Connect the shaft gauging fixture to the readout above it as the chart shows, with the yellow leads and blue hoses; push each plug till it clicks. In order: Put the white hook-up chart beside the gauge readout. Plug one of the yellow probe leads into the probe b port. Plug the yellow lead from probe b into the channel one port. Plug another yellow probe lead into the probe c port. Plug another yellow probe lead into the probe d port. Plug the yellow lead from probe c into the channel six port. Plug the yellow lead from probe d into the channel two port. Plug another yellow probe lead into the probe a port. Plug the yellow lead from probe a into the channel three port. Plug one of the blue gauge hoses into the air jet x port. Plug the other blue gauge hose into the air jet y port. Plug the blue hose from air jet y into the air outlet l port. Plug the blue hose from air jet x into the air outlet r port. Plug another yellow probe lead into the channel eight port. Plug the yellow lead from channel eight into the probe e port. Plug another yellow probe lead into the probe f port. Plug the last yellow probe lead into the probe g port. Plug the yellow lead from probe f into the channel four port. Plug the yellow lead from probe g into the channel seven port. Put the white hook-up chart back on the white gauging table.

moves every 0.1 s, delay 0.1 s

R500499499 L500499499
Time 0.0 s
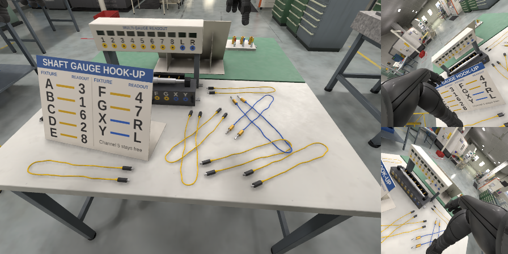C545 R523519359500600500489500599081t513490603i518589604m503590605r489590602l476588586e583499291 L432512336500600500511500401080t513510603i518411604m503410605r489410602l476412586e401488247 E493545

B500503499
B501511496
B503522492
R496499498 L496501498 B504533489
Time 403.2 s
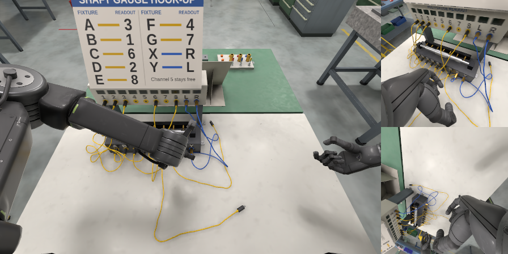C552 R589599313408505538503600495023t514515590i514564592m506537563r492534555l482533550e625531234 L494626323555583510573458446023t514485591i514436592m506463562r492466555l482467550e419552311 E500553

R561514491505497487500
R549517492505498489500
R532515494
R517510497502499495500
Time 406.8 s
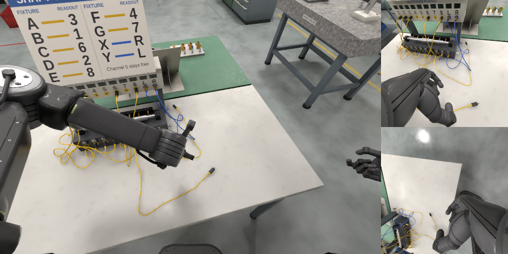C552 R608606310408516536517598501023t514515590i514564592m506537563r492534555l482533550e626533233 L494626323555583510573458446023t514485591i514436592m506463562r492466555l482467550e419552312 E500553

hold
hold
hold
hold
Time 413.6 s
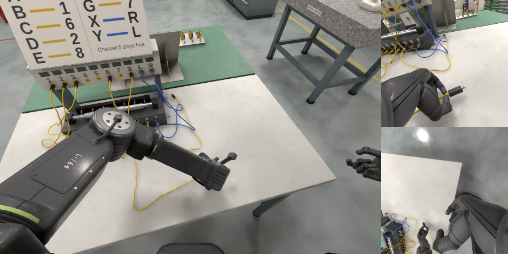C552 R607605310408516536517598501023t514515590i514564592m506537563r492534555l482533550e625533233 L518658330539590519567486427000t514471591i516457591m506463553r492465548l482466543e453577309 E500553

L509458505495500494500m500499499r500499499l500499500e498462513
L507445508493501493500e496447516
L496438512491501494500t501492496i501507496e483440516
L482436517488500496500t502491495i502508495
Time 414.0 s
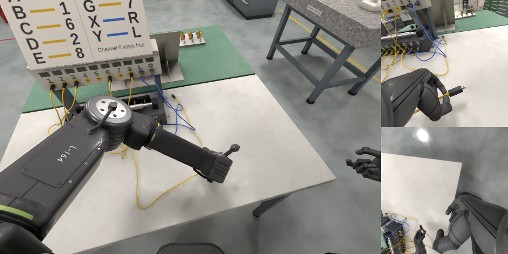C552 R607606310408516536517598501023t514515590i514564592m506537563r492534555l482533550e625533233 L521645332544589514566478428000t514471591i516457591m506462553r492464547l482465543e451563314 E500553

L466442521486498498500t502489494i502509494
L453448524485496499500t502488494i502510493
Re500500501 L444456525484494498500t502487493i503511493e447456497
L439461525484492497500t502485492i503512492e447460492
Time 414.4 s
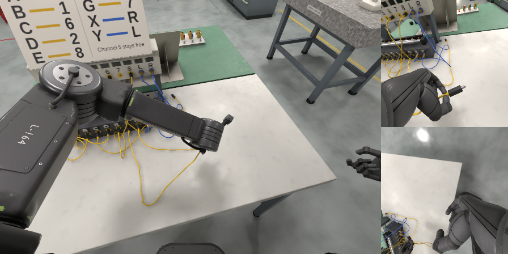C552 R607605310408516536517598501023t514515590i514564592m506537563r492534555l482533550e625533232 L511627338546589502567467433000t514470590i516457591m506462552r492464547l482465543e436548315 E500553

L437463524484490494500
L436464523484488492500
L437465522485486488500
L439466522487485486500
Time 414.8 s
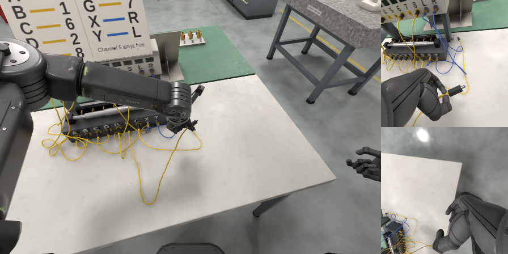C552 R608606310408516536517598501023t514515590i514564592m506537563r492534555l482533550e625533233 L492616346552585493571452448000t514470590i516457591m506462552r492464547l482465543e418540310 E500553

L443467521489484483500
L447469521492484482500
L451470520494484481500t502488493i502511493
L454472520496484481500t501492496i501507496l500499499
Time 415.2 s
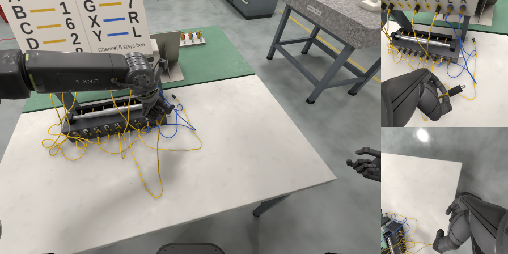C552 R608606310408516536517598501023t514515590i514564592m506537563r492534555l482533550e626533233 L476605353568573494568435467000t514470591i516457591m506462552r492464547l482465543e402540302 E500553

L455473520498484480500t501493497i501506497
L456475520499484480500
L454476520500483480500
L454478521502483480500
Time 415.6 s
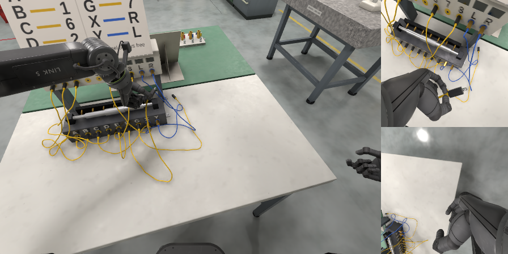C552 R608606310408516536517598501023t514515590i514564592m506537563r492534555l482533550e626533233 L462597360582557505557420480000t513470591i516457592m506462552r492464547l481464542e391542293 E500553

L452480522503482481500t503492496i502507496
L450483522504482481500
L447486522504481482500t503491495i502509495
L444489522505481483500t503489495i502510494
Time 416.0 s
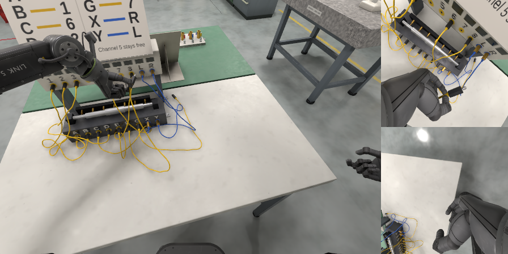C552 R608606310408516536517598501023t514515590i514564592m506537563r492534555l482533550e626533233 L448590368589539522542410487000t513470591i516457592m506462552r492464547l481464542e384545286 E500553

L439494523505480484500t503488494i502511493
L436501522505480486500t503486493i503512492
L433509521505480488500t504485491i503513490
L434517520504480490500
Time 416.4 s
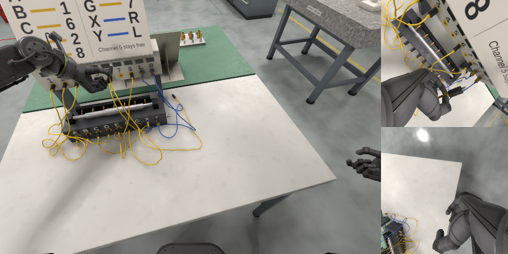C552 R608606310408516536517598501023t514515590i514564592m506537563r492534555l482533550e626533233 L429588376588522543529405490000t513470591i516457592m506462552r492464547l481464542e381549280 E500553

L437528518503482492500
L442538516501484495500t503485492i503513491
L452548513499487497500
L463554511498490499500
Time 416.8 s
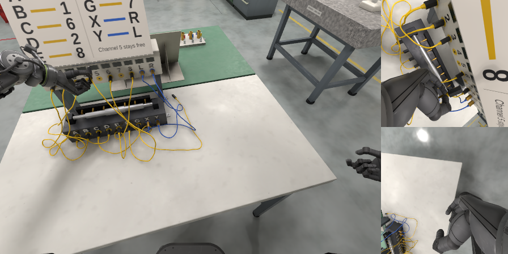C552 R608606310408516536517598501023t514515590i514564592m506537563r492534555l482533550e626533233 L410596383580513559522403492000t513469591i516457592m506462552r492464547l481464542e381555281 E500553

L476553507498494500500
L487547504e515520515
L494532501
L498517500499499501500t503487493i502512492
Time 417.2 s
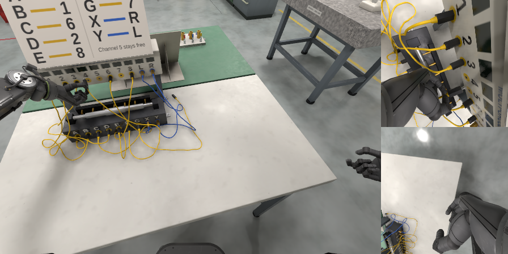C552 R608606310408516536517598501023t514515590i514564592m506537563r492534555l482533550e626533233 L402612386576514564521402496000t513469591i516457592m506462552r492464547l481464542e386562284 E500553

Lt503489494i502510493
Lt502493496i501507496
hold
hold
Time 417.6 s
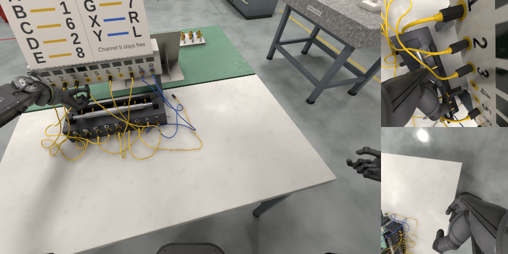C552 R608605310408516536517598501023t514515590i514564592m506537563r492534555l482533550e626533233 L401615386575515564522403497000t513470591i518457592m506462552r492464547l481464542e386562285 E500553

hold
hold
hold
hold
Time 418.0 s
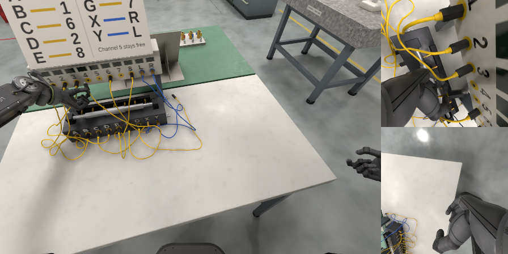C552 R608605310408516536517598501023t514515590i514564592m506537563r492534555l482533550e626533233 L401615386575515564522403497000t513470591i519457592m506462552r492464547l481464542e386562285 E500553

hold
hold
L501499499
hold
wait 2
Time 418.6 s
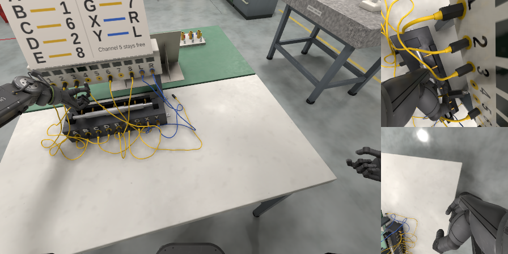C552 R608605310408516536517598501023t514515590i514564592m506537563r492534555l482533550e626533233 L401615386575515564522403497000t513470591i519457592m506462552r492464547l481464542e386562285 E500553

L500499499497499502500
L500499499494498504500
L501498500489496508500
L501499500486494511500
L502499501484493513500t502492496
